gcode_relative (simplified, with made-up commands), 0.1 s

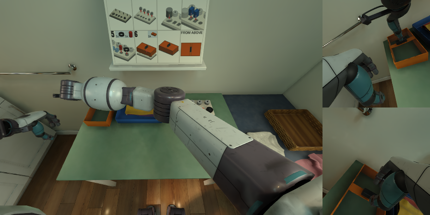R 677 420 113, 4 -1 -100, 100 -2 4, 34, tips 21 31 153, 30 86 154, 6 85 154. L 440 548 161, -1 -1 -100, -97 -26 1, 56, tips 22 -19 154, 30 -96 155, 6 -96 155. Base. Head 0 52. Camera 170 0 693, 61 0 -79, 0 -100 0

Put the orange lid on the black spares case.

T1 G91 G1 X-0.4 Y0.6 Z-3.1 A0.0 B0.0 C0.0 S40.4
